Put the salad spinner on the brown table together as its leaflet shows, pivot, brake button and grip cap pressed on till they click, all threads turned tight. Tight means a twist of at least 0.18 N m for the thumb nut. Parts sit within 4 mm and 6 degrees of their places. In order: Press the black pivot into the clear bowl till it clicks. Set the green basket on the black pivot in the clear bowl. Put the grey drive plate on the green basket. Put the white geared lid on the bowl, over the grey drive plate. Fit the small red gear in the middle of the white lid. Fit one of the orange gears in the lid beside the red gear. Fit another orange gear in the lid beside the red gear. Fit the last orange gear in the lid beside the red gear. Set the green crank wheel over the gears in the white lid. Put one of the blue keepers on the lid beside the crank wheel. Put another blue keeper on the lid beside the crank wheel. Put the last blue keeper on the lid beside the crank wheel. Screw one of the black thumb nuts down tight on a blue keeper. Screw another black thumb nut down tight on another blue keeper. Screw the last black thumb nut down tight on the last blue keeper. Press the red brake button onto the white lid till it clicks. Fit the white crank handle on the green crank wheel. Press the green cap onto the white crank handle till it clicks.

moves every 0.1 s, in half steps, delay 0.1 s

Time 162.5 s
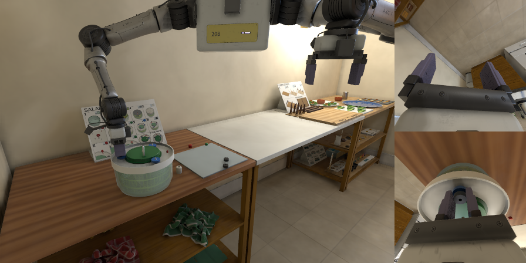C519 R422589440500600500493500600025e393484488 L586518391500600500599500483094e658481428

R500500500500610500500
R500500500500610500500
R500500500500610500500
R500500500500610500500
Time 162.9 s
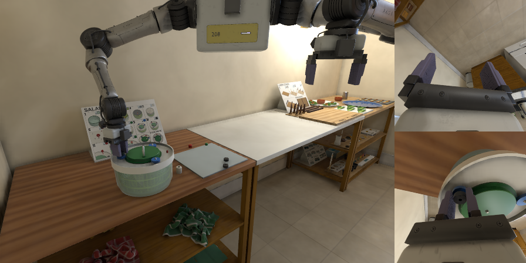C519 R422589440500600500560500580025e393486490 L586518391500600500599500483094e658481428

R500500500500610500500e502508508
R501500498500610500500
R501500498500610500500
R500500500500610500500
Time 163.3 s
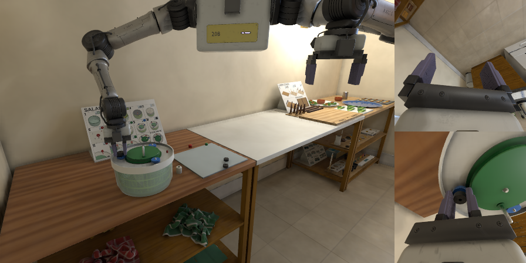C519 R422590440500600500599500510025e393488493 L586518391500600500599500483094e658481428

R500500500500610500500e501506506
R500500500500610500500
R500500500500610500500
R500500500500610500500
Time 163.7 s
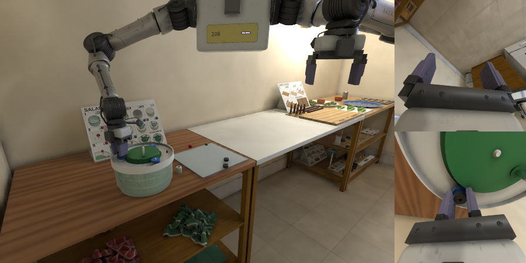C519 R422590440500600500568500426025e394490495 L586518391500600500599500483094e658481428

R500500500500608500500
R500500500500608500500
R500500500500610500500e503508507
R500500500500610500500
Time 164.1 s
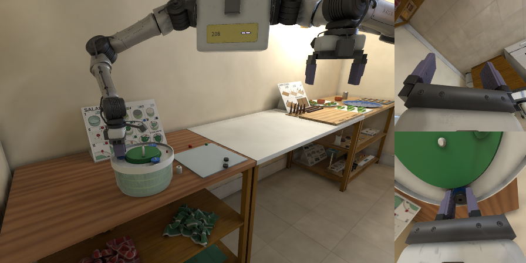C519 R422590440500600500493500400025e394492497 L586518391500600500599500483094e658481428

R500500500500602500500
R500500500500566500500
hold
hold
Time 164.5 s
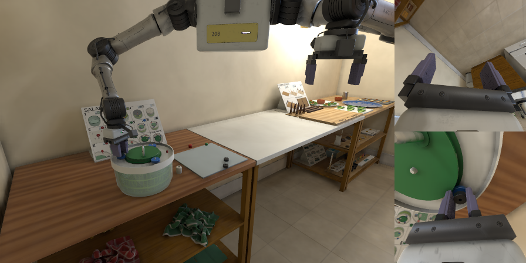C519 R422590440500600500455500411025e395493499 L586518391500600500599500483094e658481428

hold
R499500502500500500510
R499500502500500500508
hold
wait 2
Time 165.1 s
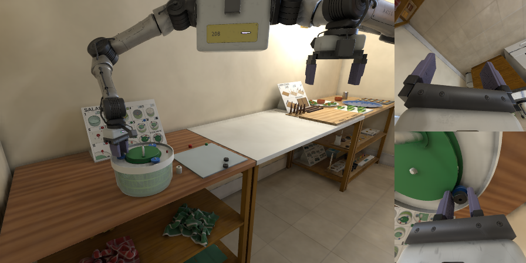C519 R422590440500600500455500411033e395493499 L586518391500600500599500483094e658481428

hold
R501500498500476500500
R501500498500432500500
R500500500500400500500e496488488
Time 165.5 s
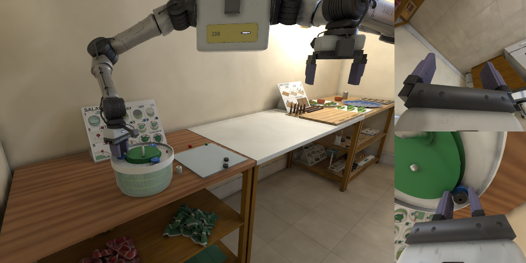C519 R422590440500600500477500403033e395493498 L586518391500600500599500483094e658481428

R499500502500392500500
R498500499500390500500
R500500500500390500500
R501500498500390500500e497488486
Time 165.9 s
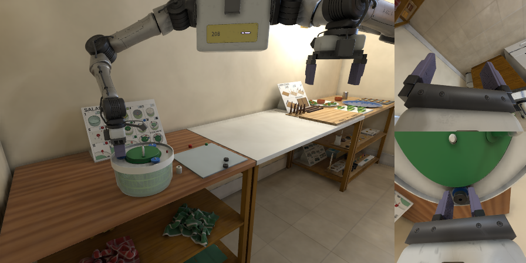C519 R422590440500600500564500423033e394491496 L586518391500600500599500483094e658481428

R500500500500390500500
R500500500500390500500
R502500501502392501500
R500500500500390500500
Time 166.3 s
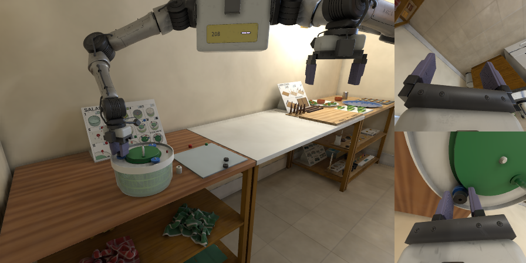C519 R422590440500600500599500484033e393489493 L586518391500600500599500483094e658481428

R501500498500390500500e498488484
R500500500500392500500
R501500498500390500500
R499500502500390500500
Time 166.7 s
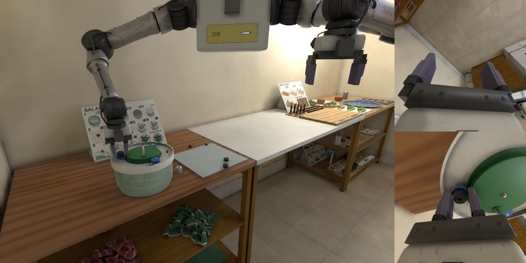C519 R422590440500600500572500569033e393486491 L586518391500600500599500483094e658481428

R499500502500390500500
R498500499500390500500e501488481
R501500498500392500500
R501498498500392500500
